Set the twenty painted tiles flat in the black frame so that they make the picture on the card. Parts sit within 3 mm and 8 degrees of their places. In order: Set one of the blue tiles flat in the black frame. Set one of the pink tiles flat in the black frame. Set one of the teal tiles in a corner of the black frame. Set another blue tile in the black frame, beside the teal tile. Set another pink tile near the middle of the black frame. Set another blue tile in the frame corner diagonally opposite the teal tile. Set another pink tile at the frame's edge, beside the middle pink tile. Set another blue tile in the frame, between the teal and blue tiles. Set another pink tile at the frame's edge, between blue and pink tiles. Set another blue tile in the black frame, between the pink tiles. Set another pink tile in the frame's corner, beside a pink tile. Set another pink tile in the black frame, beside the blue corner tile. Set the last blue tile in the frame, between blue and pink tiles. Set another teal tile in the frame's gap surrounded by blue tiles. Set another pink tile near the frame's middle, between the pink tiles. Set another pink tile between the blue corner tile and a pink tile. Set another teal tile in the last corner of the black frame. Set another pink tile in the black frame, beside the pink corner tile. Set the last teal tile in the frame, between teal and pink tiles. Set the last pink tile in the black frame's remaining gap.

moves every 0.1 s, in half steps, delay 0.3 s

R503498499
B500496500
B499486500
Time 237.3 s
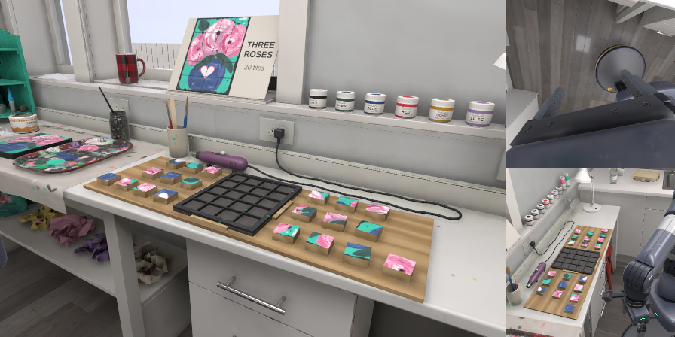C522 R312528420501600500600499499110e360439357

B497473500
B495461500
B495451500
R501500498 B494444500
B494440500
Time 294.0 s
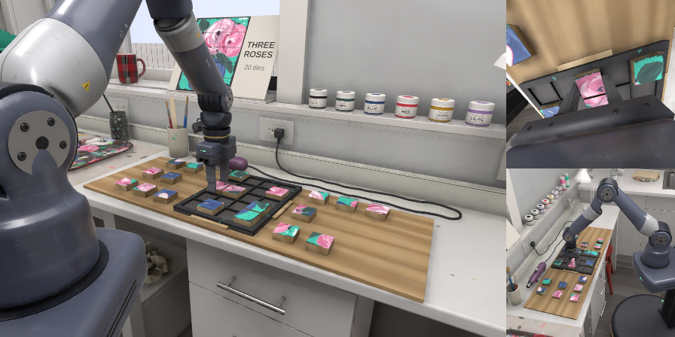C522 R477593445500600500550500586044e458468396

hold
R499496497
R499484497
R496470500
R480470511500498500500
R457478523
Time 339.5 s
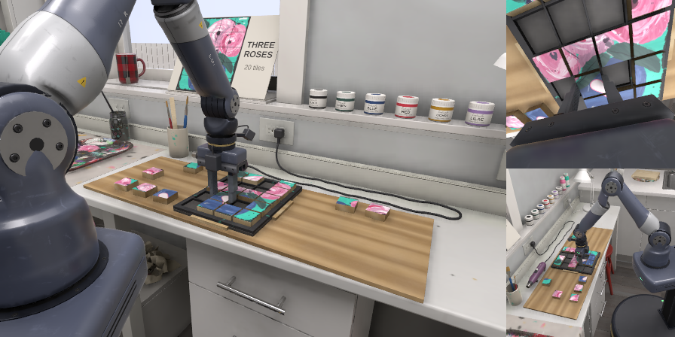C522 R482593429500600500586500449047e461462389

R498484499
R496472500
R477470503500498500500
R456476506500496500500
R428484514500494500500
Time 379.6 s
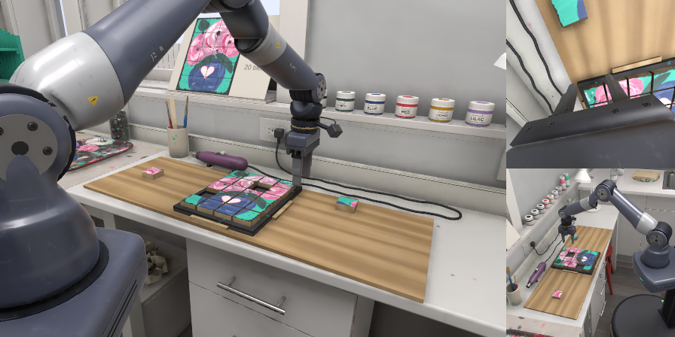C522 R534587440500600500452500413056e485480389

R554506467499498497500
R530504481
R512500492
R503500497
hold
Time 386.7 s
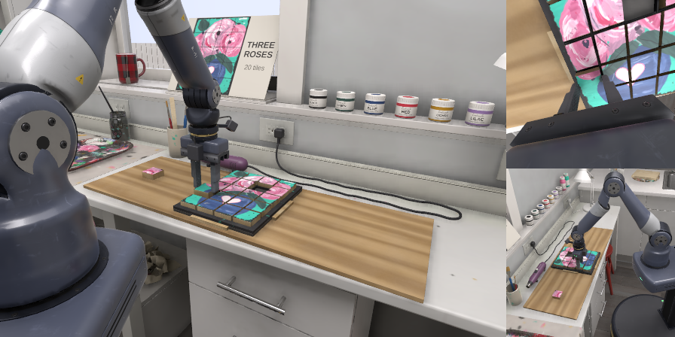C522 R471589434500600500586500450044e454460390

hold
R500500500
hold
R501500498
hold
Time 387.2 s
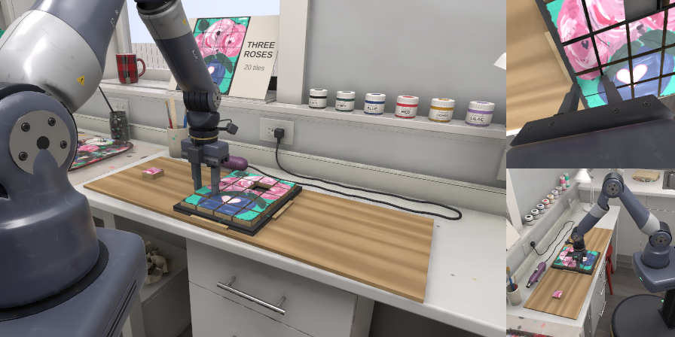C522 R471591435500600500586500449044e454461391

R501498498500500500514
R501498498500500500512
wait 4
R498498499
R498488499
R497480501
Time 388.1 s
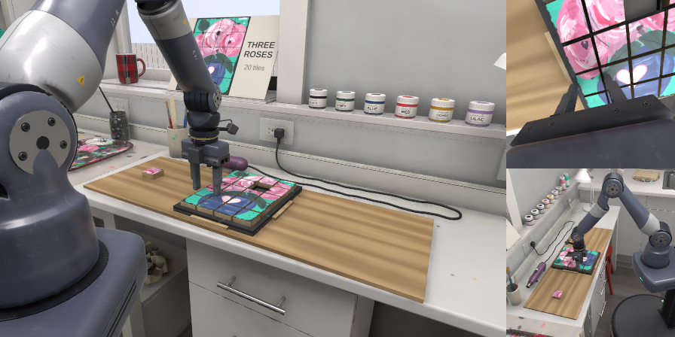C522 R471591434500600500586500449056e454462391

R479480517
R457484538
R432490559
R412494575
R404496582
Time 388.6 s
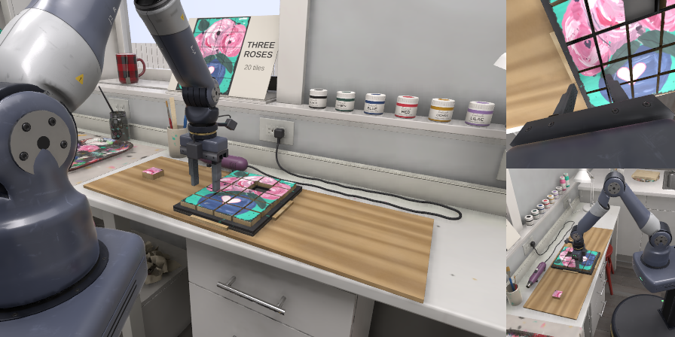C522 R469588436500600500586500449056e452460390

R404496584
R404502584
R406506583501500503500
R418506571
R436506555
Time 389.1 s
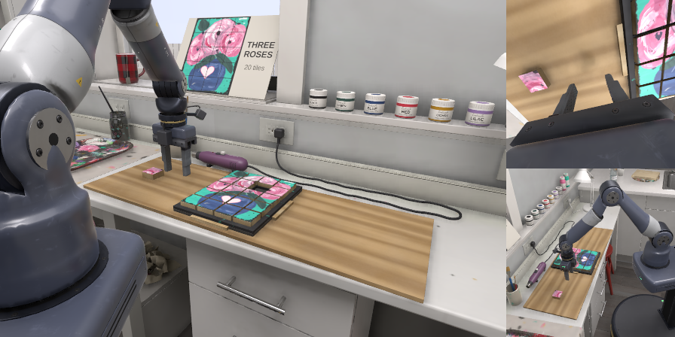C522 R444587459501600500586499449056e436468401

R459504534
R479502517
R495500506
hold
R501498498
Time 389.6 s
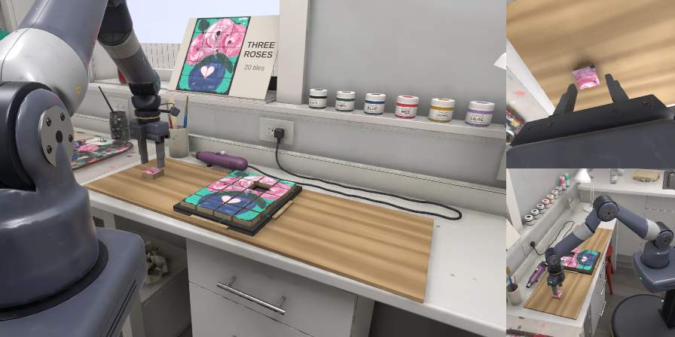C522 R426589475500600500586500449056e429477408

hold
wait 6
R503510499
R504520500
R504522500
R503516499
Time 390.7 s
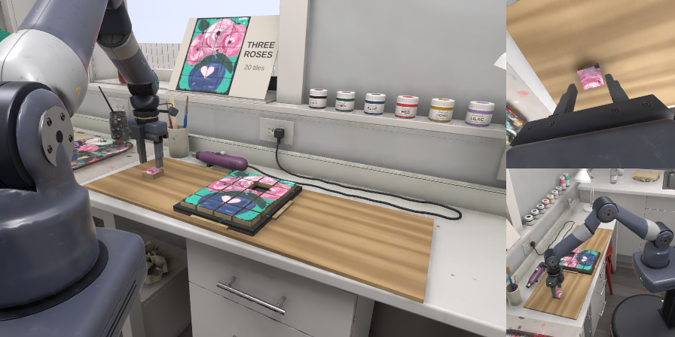C522 R426590475500600500586500449056e429478409

R501510498
R501504498500500500460
R501502498500500500460
R500500500500500500460
R501500498500500500490
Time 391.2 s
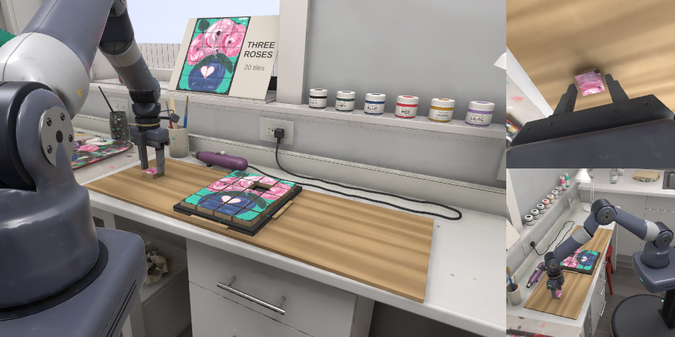C522 R426594476500600500586500449054e429480410

R501496498500500500490
R501480498500500500490
R503462497500496500500
R525458487500486500500
R551464479500472500500
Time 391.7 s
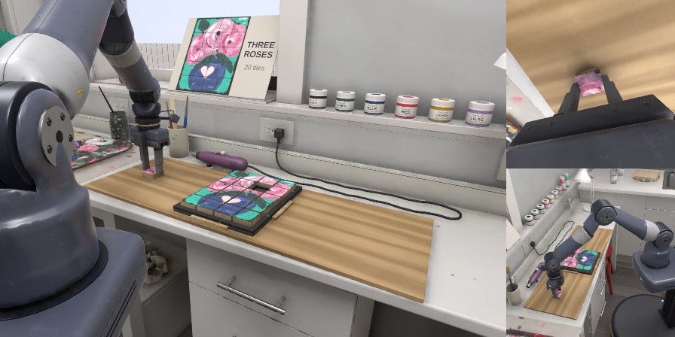C522 R426593476500600500586500449044e429481410

R583474467500454500500
R605484457500442500500
R613492454500436500500
R615496453499434497500
R613498454499436497500
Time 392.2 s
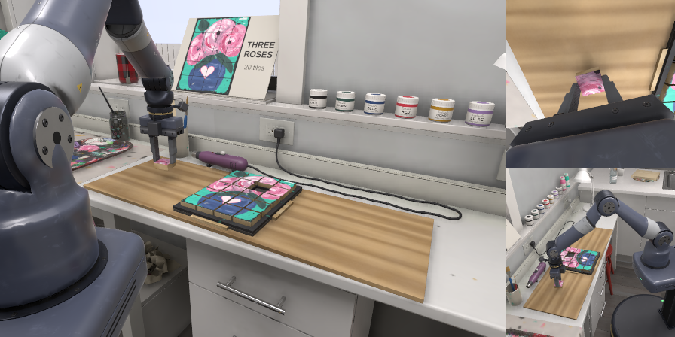C522 R443584469499600500598501480044e438471404

R613498454501436498500
R613500454501434498500
R613502454501434498500
R613504454498436499500
R611506453499436497500
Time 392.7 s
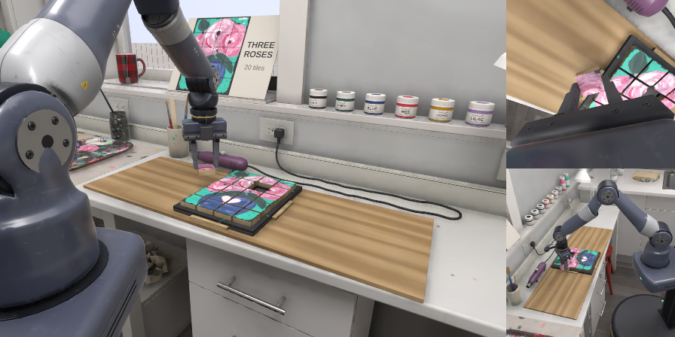C522 R474584456500600500591500541044e454468397

R595508459501444498500
R576506468501456498500
R550504481499470497500
R525502489498484499500
R509508495500494500500
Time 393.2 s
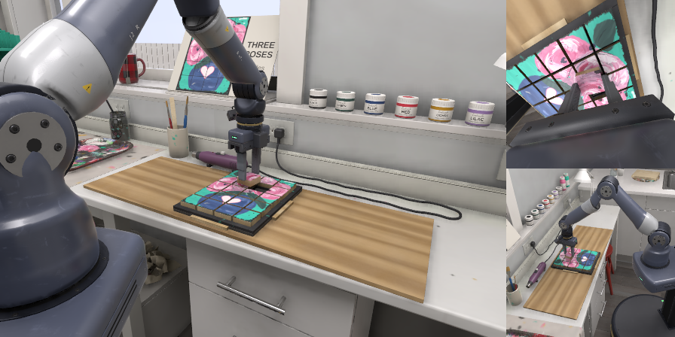C522 R500586446499600500560500580044e467469393

R503514499
R498514499
R498508499
hold
hold
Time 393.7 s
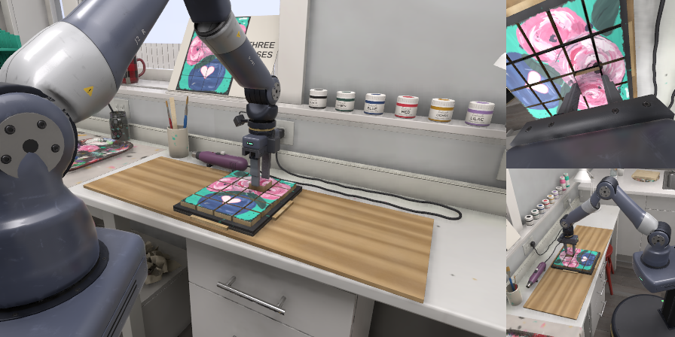C522 R505589444500600500551500586044e471471393

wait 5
R499500497
R499502497
R499504497
R501506498
R501506498
R499504497
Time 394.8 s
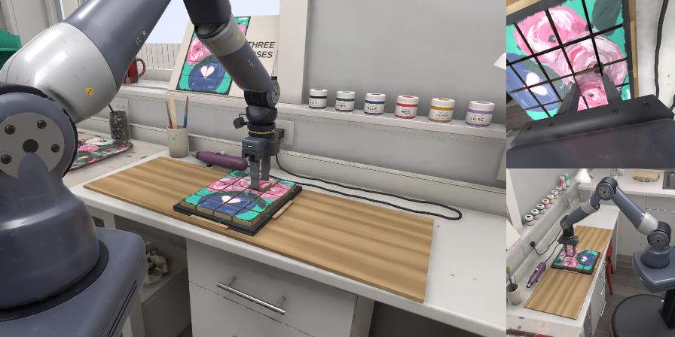C522 R505590444500600500551500586044e471472393

R498502499
hold
hold
hold
R501498498500500500514
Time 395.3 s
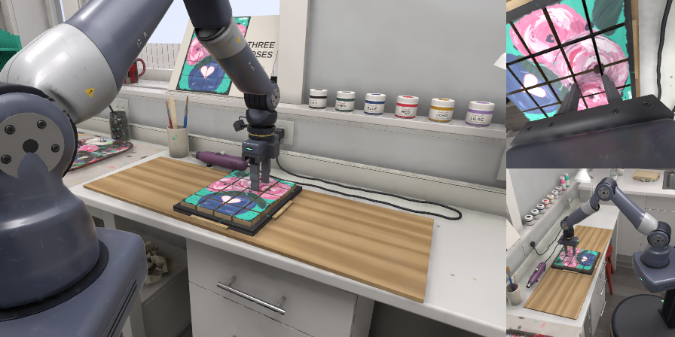C522 R505592444500600500551500586044e472473393

R501498498500500500512
hold
hold
R498488499
R498468499
R492458488500500500540
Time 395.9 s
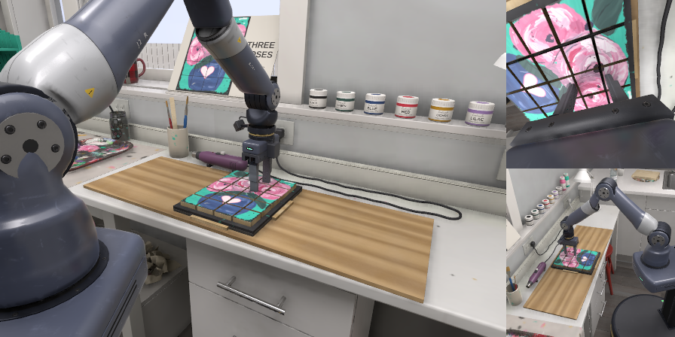C522 R505591443500600500551500586056e472473393

R478462471500500500540
R462458448500500500540
R447446428500500500540
R438438418500500500533
R435436414
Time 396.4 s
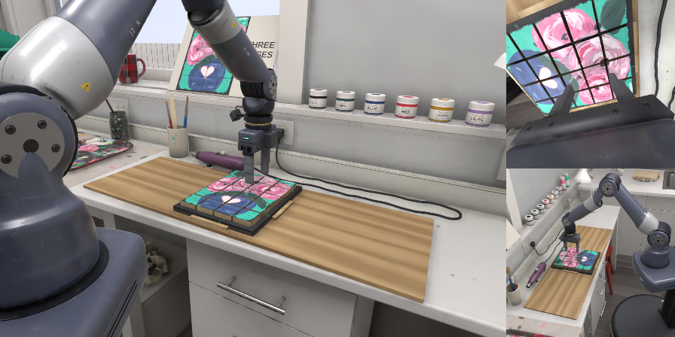C522 R501583439500600500551500586073e469467389

R437436415
R437436415
R441442421
R448450431
R463464451
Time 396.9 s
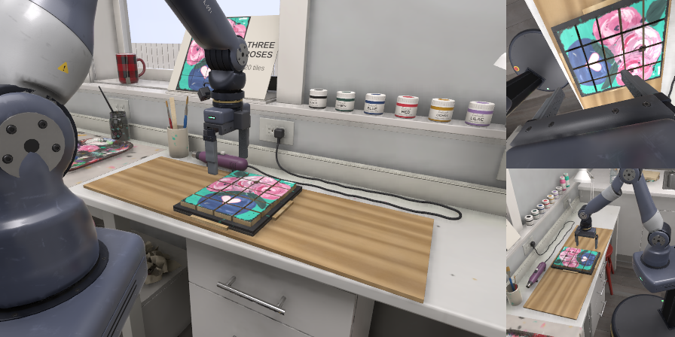C522 R485566417500600501551499586110e455448370

R480480471
R492490488
R497496497
hold
hold
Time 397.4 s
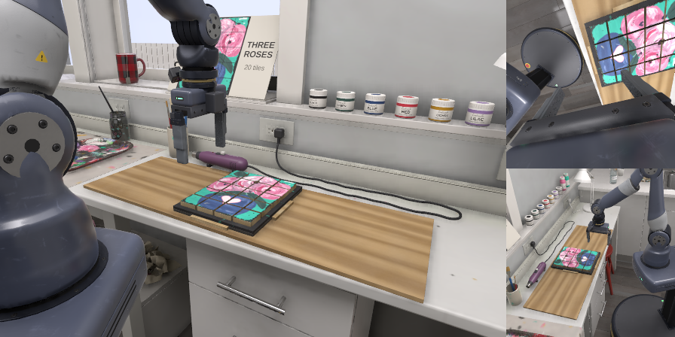C522 R474556403500600500551500586110e443439351

hold
hold
hold
hold
hold
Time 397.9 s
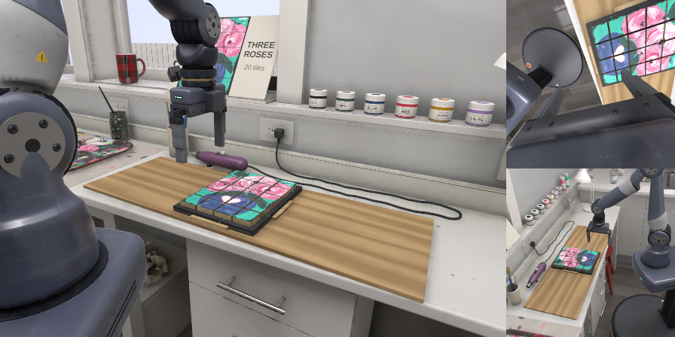C522 R474556403500600500551500586110e443439350

hold
hold
hold
hold
hold
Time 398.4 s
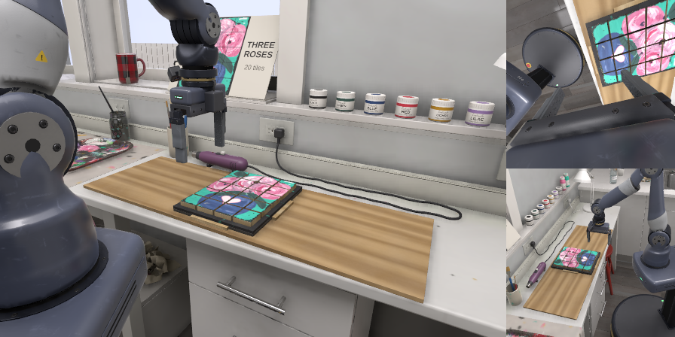C522 R474556403500600500551500586110e443439350

done
